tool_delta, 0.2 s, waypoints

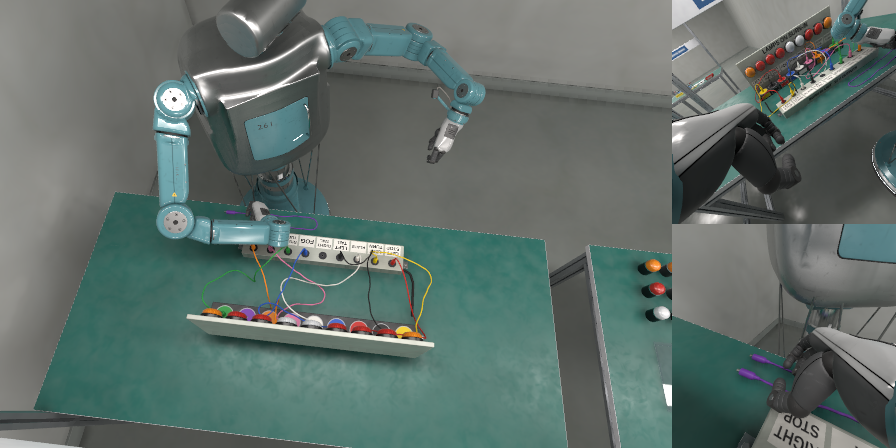R -258 1256 580, -60 80 1, 2 0 100, 10, tips 18 29 107, 18 65 108, 7 44 74. L 334 1104 753, -25 97 5, 19 0 98, 10, tips 18 -29 106, 18 -65 107, 6 -44 74. Base. Camera 1293, 3 91 41, 100 -3 0

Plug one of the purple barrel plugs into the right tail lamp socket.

R501500507499500501499t500499500i500500500m500500500 L500500500500500500499t500500499i500500500m500500500 B500500500
